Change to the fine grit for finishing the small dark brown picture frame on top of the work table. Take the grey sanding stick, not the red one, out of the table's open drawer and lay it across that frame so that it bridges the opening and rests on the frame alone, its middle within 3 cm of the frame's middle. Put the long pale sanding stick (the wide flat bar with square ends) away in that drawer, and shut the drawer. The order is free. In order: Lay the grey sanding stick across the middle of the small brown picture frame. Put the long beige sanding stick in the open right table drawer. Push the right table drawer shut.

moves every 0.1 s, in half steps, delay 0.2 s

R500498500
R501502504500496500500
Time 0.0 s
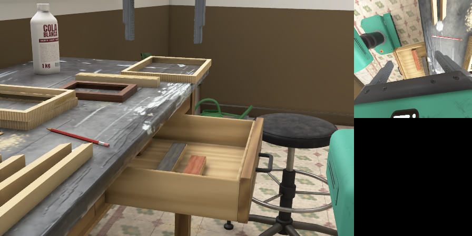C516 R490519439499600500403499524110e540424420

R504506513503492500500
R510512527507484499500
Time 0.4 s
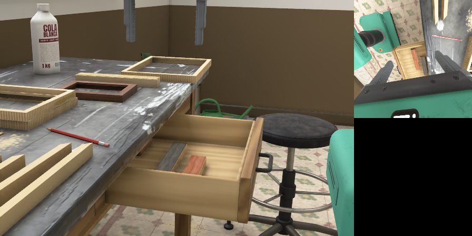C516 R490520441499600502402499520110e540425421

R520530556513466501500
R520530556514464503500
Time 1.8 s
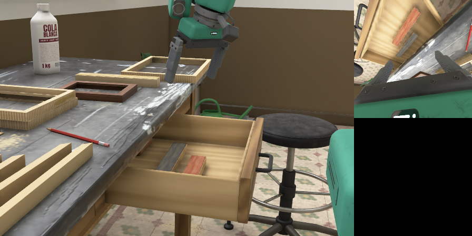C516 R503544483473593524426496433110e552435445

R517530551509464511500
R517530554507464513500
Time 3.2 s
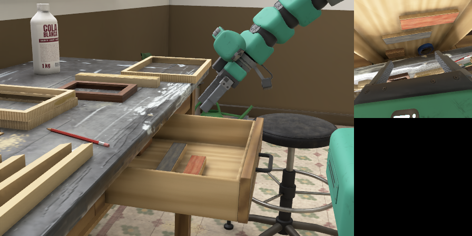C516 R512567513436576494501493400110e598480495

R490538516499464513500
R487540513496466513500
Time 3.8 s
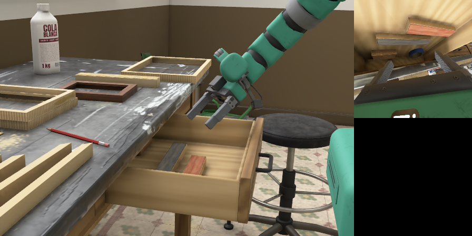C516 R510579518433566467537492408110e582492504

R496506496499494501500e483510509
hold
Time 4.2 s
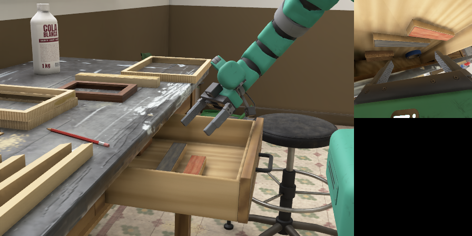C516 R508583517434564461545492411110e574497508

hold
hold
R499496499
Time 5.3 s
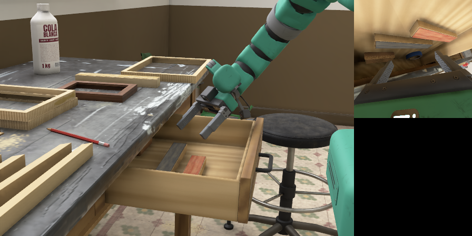C516 R505587519436564459548492413110e568500511

R465540507e458548497
R470532507
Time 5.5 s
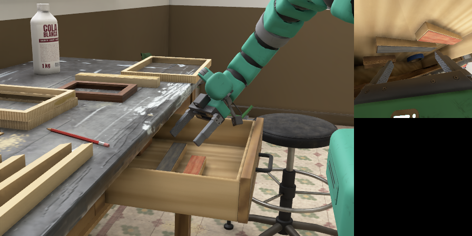C516 R500592521437564456550491414110e561506513

R477526506
R486520503501502501496
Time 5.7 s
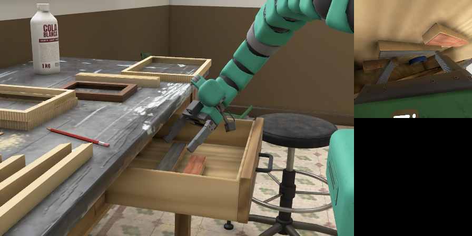C516 R496597522437564456550490414110e556511513

R493508501503500503500
R497502500504500501479
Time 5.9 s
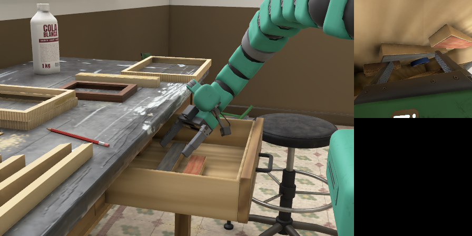C516 R494600522437564456550490414110e553515513

R500502500506498503500
R504502499506496503476
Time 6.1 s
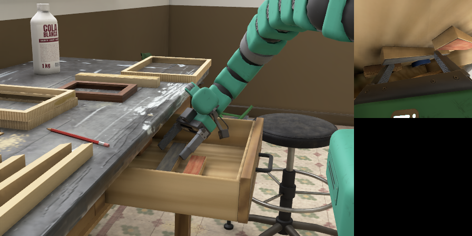C516 R493602523437564457550491414106e552516513

R508504497506492503500
R510504493506488503475
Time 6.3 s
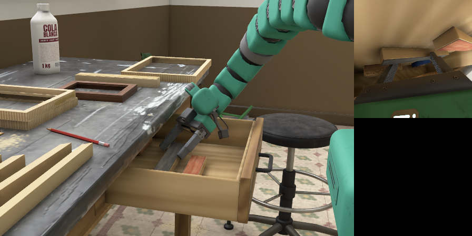C516 R493602523436564458551494414086e553516512

R514504491506486503500
R514506491504486501490
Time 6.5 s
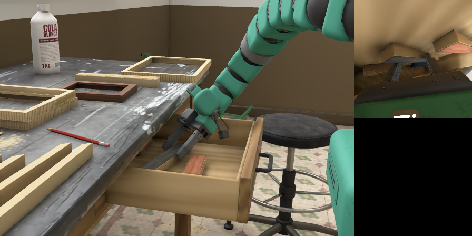C516 R494602523437565457553496415062e553516513

R516500493504486501490
R511500494503488500490
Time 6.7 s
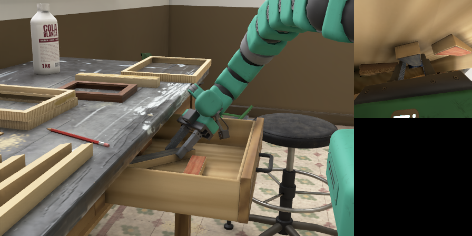C516 R495603522439565455558498418040e553517513

R507500496
hold
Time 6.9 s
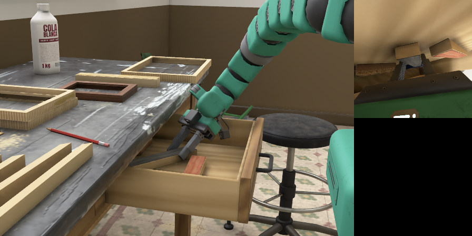C516 R496603521440565453562500422039e553517513

hold
R506486500
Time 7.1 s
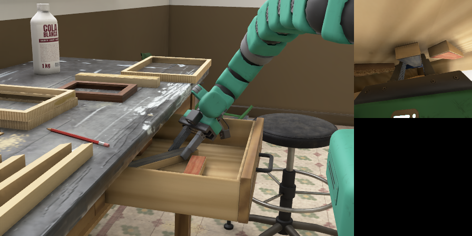C516 R497603521441565452564500423039e553517513

R513470499501498496500
R528448500504500496500
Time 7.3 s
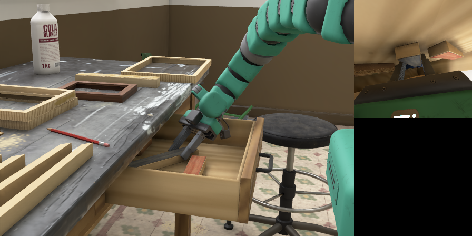C516 R497603521442565452564500423039e553517513

R545434497506500494500
R569436493506500491500
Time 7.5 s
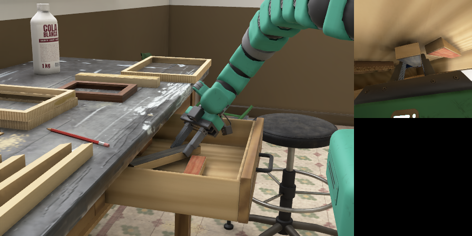C516 R499599520443567452564500423039e554514513

R582442488506498491500
R588444485506500491500
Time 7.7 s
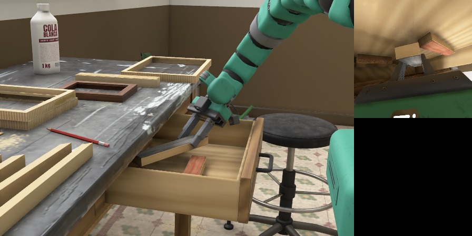C516 R505592520444569454564501423039e559506513

R582438486506500491500
R565422486
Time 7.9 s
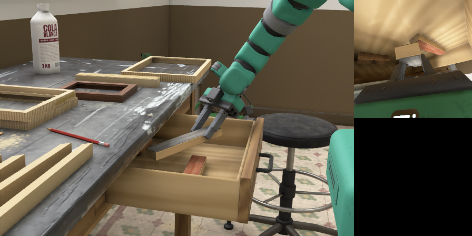C516 R514587519447572456564501423039e568497512

R545406486e561432484
R525392489496500501500
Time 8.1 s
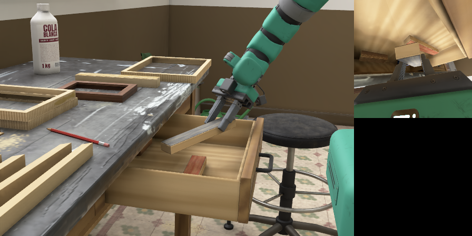C516 R522580517448575459564501423039e578488511

R503392492493502504500
R470400504493510507500
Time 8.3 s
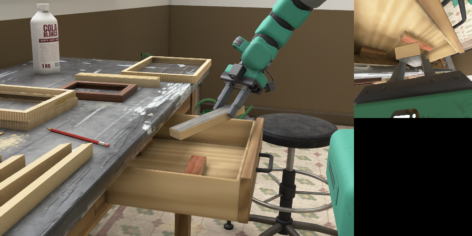C516 R526569516449575458564501423039e585480509

R441418517493520507500
R415446531494528506500
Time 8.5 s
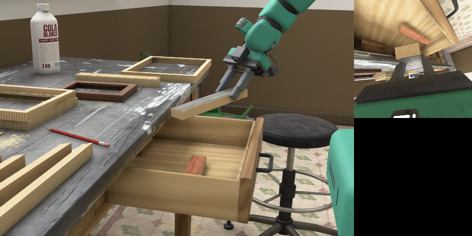C516 R526558515447573458562501422039e589473507

R401474543497532506500
R394498547500534506500
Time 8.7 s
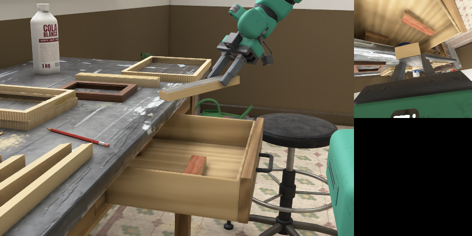C516 R518550518442571461556500417039e588469505

R396506549500536506500
R396512549499536504500
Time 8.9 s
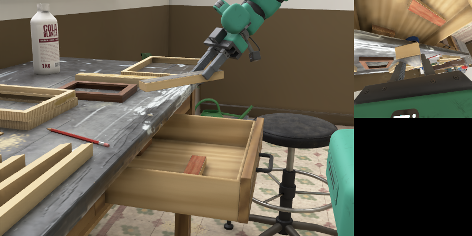C516 R508549523437570467546499411039e581469505

R397512550501536504500
R396510551501536504500
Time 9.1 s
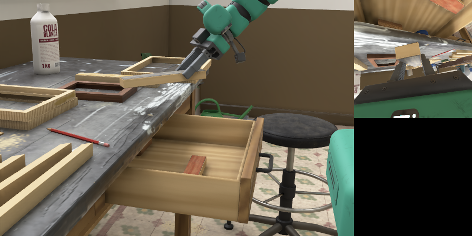C516 R496550528432569474534499406039e574471505

R398510549501536504500
R398512549501536504500
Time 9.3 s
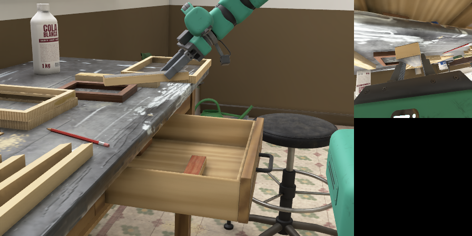C516 R485551534429568483522499402039e566474504

R397508550503538506500
R404512548504536504500
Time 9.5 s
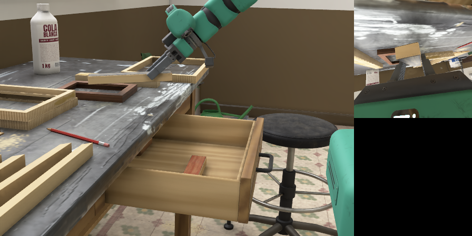C516 R475553539427568492510499400039e557477503

R414510541503530503500
R436504533501524504500
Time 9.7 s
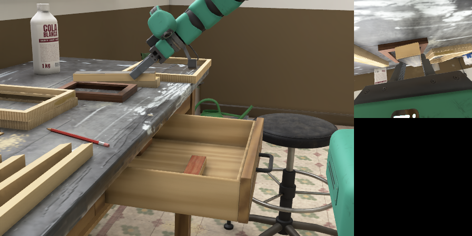C516 R464554544426567502496499400039e547480502

R459504519501516504500
R482498510
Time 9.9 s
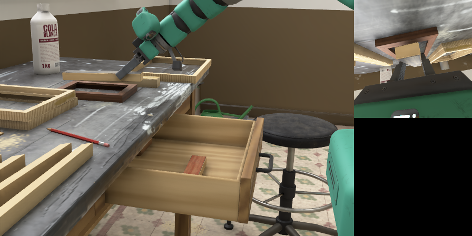C516 R455555549426566510486499401039e539484500

hold
hold
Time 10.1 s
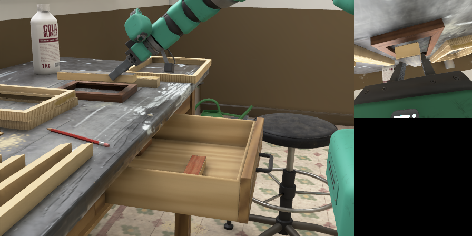C516 R452556550426565514482500402039e534486499

hold
R500506500e496514496
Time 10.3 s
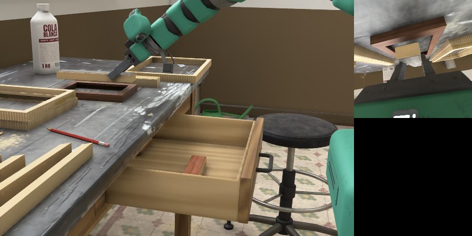C516 R452556551425565514482500402039e534487499

R500514500
R499520501501502501500
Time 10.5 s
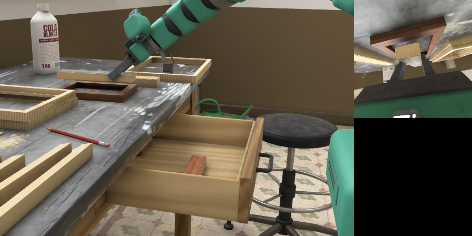C516 R452556551425565514482500402039e534487499

R499522501
R499518499
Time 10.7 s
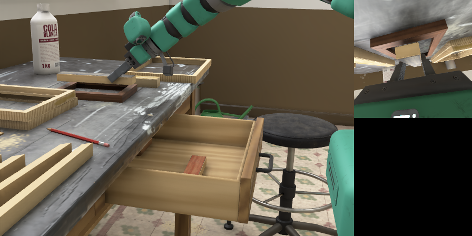C516 R452558551425565514481500402039e533489498

R500510500500500500527
R500502500
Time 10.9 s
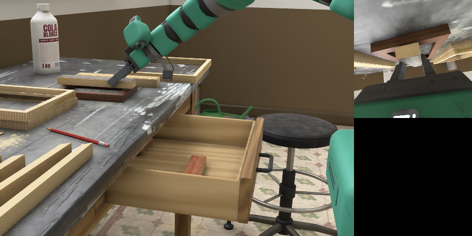C516 R451561551425565515481500402039e533491498

hold
hold
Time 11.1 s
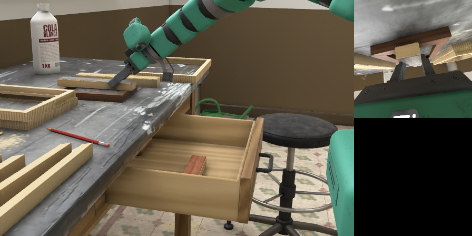C516 R451561551425565515481500402039e532492498

R501498499
hold
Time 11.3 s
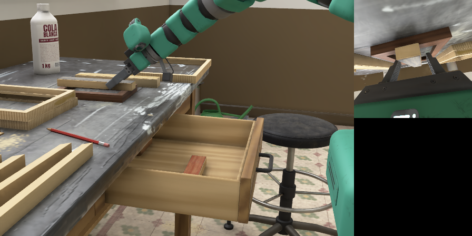C516 R451562551425565515481500402066e532492498

hold
hold
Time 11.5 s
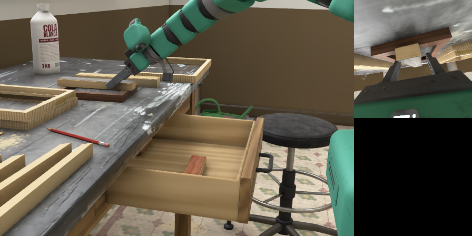C516 R452562551425565515481500402066e532492498

R501484499
R506468500
R513442504
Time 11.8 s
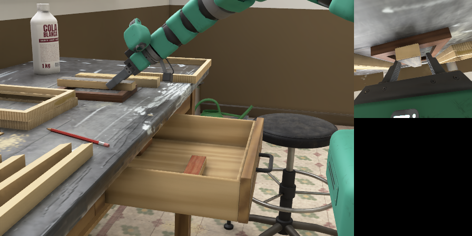C516 R452562551425565515481500402066e533492498

R518426515500504500509
R527424544500512500500
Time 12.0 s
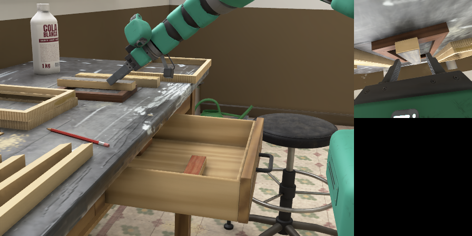C516 R452557551425565515481500402066e534489498

R533438569499516499513
R541468589499520496500
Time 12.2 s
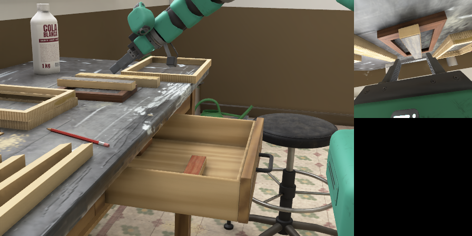C516 R455549554425565517478500402069e536483499

R543496596500524497500
R537522588499522499500e496554527
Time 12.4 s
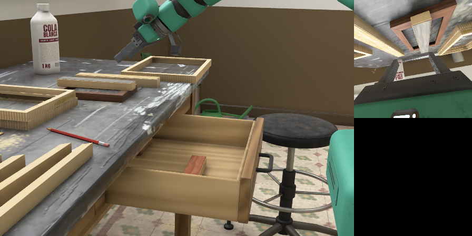C516 R459543563427565521472500404079e538480501

R534536579499520499500
R524538558501516499500
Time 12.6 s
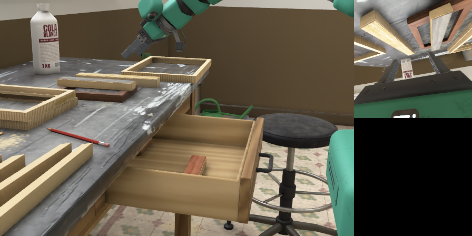C516 R463544573430566527464500407079e539482504

R516526532503510500500
R504508513
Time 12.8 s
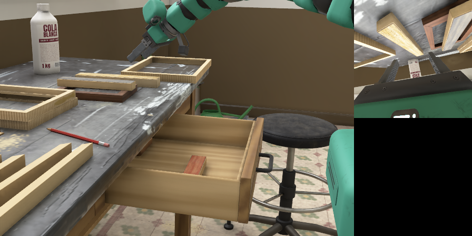C516 R467548581433567531457499410079e538489507

R503500506
R500498500500500500500
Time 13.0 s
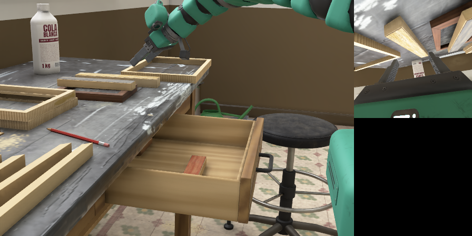C516 R468551583434567533455500411079e538493508

hold
hold
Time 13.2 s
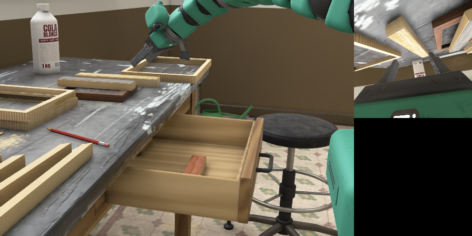C516 R468551584434567534455500411079e538493509

R492506503
R479518510
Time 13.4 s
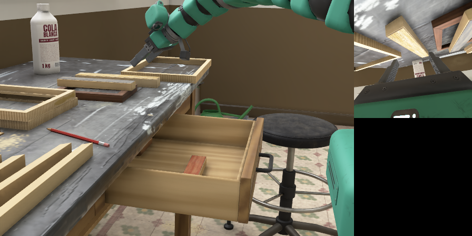C516 R468551584434567533455500411079e538494509

R466534517
R458544520e480570526
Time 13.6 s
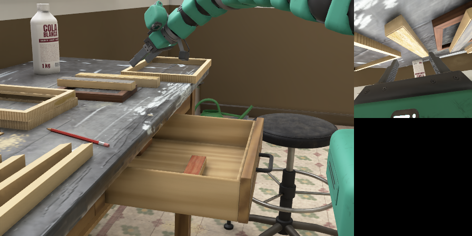C516 R467552584434567534455500411079e537495509

R465548513
R480542509
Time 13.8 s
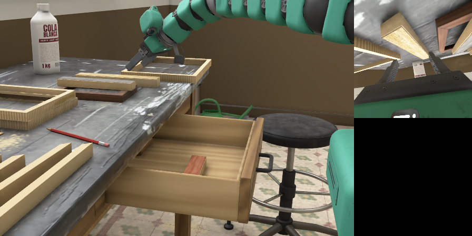C516 R463556587434567533455500411079e535501511

R492536500
R496528501
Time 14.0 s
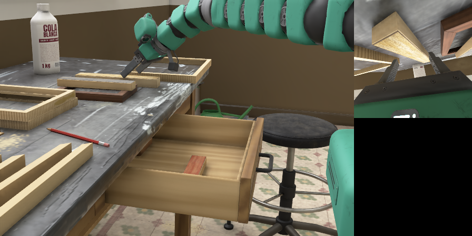C516 R460561588434567534455500411079e533508513

R500510500
R500502500
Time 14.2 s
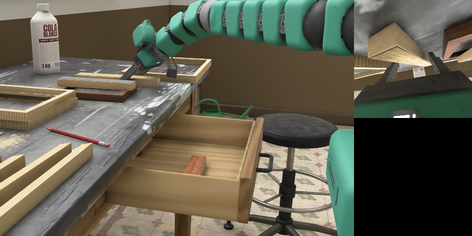C516 R459565588434567533455500411079e532513514

hold
R499498499500500500460
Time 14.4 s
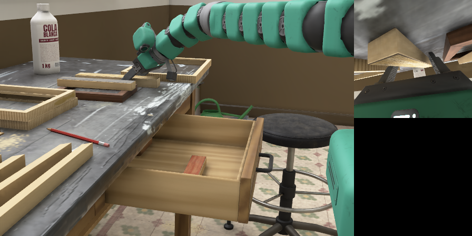C516 R459567588434567534455500411079e532514514

R500496500500500500460
R499498499500500500460
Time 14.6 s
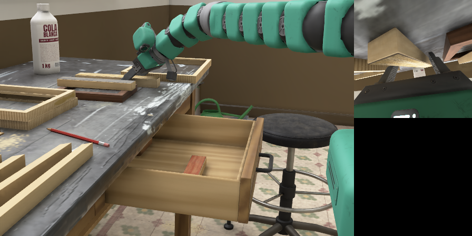C516 R459567588434567534455500411079e532514514

R501498499500500500460
R501500499500500500460
